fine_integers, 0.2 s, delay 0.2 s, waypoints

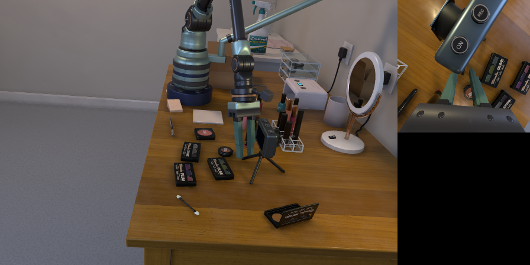R 447 154 25, 33 11 -94, 50 -86 7, 26. Camera 1216 -15 467, -89 5 -45, 1 100 8
44744,15381,2530,-29597,-8138,-5546,2623

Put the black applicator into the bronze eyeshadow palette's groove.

45153,12253,6753,-29643,-7895,-5441,2623
